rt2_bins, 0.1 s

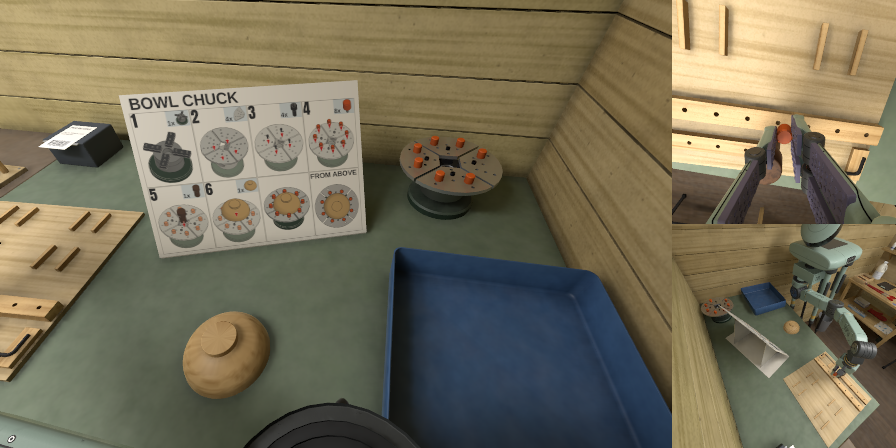R 536 600 934, 0 0 -100, 0 -100 0, 15. Base. Head -2 45. Camera 237 -3 1330, 71 -2 -71, -3 -100 0

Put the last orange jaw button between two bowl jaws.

0 133 109 136 128 128 128 239 128 128 128 128 128
